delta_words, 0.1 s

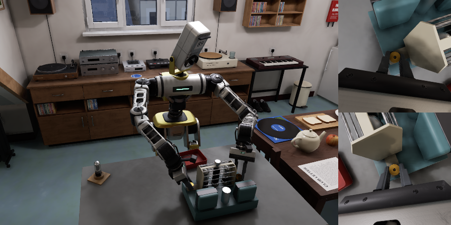R 101 779 807, 50 86 3, 6 0 -100, 23. L 329 779 869, -14 87 -48, -96 0 29, 23. Base. Camera 856, 1 47 88, 100 -1 0

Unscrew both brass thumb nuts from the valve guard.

R near 1 cw 3 open 15 L right 1 down 1 cw 3 open 15 B500500500
